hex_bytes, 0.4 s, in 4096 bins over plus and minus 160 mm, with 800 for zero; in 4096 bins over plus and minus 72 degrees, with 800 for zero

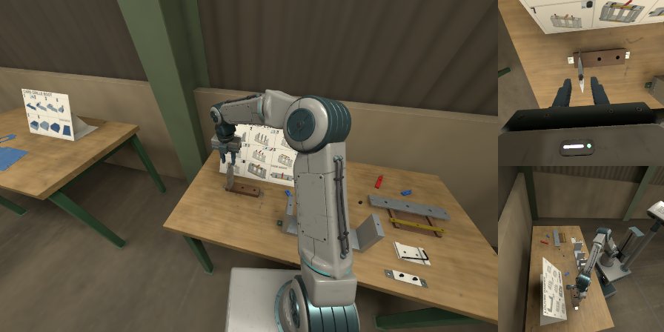R -89 490 539, 0 100 0, 97 0 -26, 34. Base. Camera 679, 0 69 72, 100 0 0

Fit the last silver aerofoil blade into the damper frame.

805801AB1800800800B02800800800
